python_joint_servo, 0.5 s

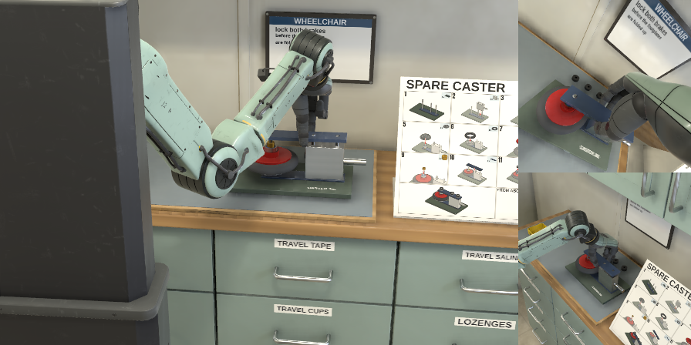R joints 34 30 90 18 -87 -27, 661 -293 1034, 0 0 -100, 100 -4 0, 34, tips 19 29 148, 31 82 150, 8 82 149, -13 52 68. Torso joints 748. Base. Camera -1099 -354 1788, 90 8 -43, 9 -100 0
arm.servo_j([0.589, 0.520, 1.567, 0.315, -1.519, -0.473])
arm.gripper.move(0.034)
arm.move_thumb(0.019, 0.029, 0.148)
arm.move_index(0.031, 0.082, 0.150)
arm.move_middle(0.008, 0.082, 0.149)
arm.move_ring(-0.013, 0.052, 0.068)
torso.move(0.748)
base.move(0.000, 0.000, 0.000)

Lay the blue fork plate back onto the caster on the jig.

arm.servo_j([0.588, 0.511, 1.552, 0.315, -1.496, -0.479])
arm.gripper.move(0.020)
arm.move_thumb(0.021, 0.055, 0.141)
arm.move_index(0.030, 0.070, 0.147)
arm.move_middle(0.007, 0.072, 0.145)
